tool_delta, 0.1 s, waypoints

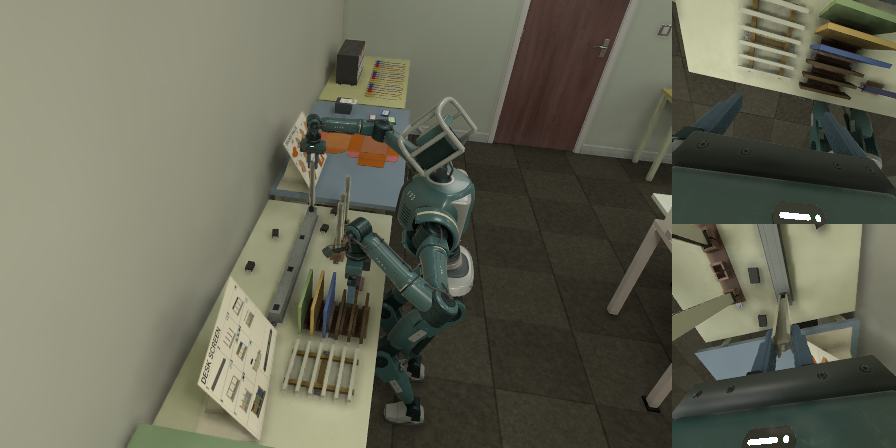R -53 1047 1906, 0 100 0, -99 0 16, 21. L 103 990 1062, 0 100 0, 16 0 99, 110. Base. Camera 1342, 3 58 81, 100 -5 0

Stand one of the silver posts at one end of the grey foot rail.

R500500508500500499480 L500500499 B500500500
